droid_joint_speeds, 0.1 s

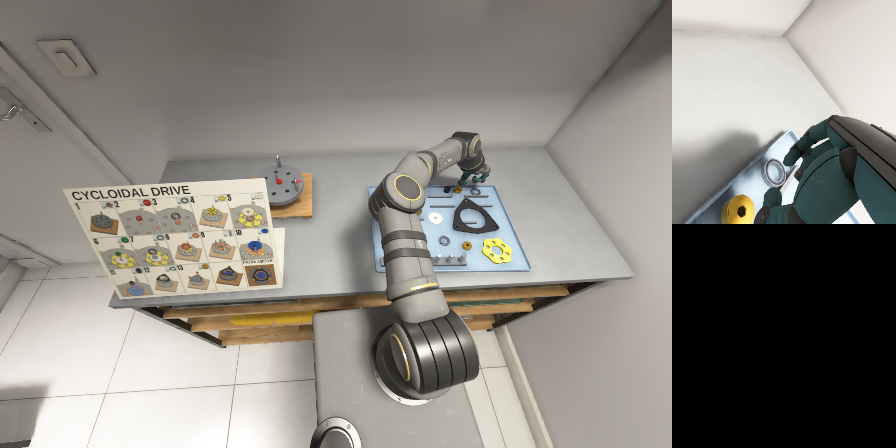R joints -7 81 -73 66 52 47 40, 545 -339 43, 0 -1 -100, 10 -99 1, 15, tips 14 20 91, 14 59 92, 6 36 62. Torso joints 531. Base. Head -6 57. Camera 10 151 690, 55 -6 -83, -10 -99 0

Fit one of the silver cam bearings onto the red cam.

[0.30, 0.13, -0.07, -0.43, -0.08, 0.24, 0.39, 0.81, 0.000, 0.000, 0.000, 0.000, 0.000, 0.000, 0.000, 0.000, 0.000, 0.000, 0.000, 0.000, 0.00, 0.00, 0.00]
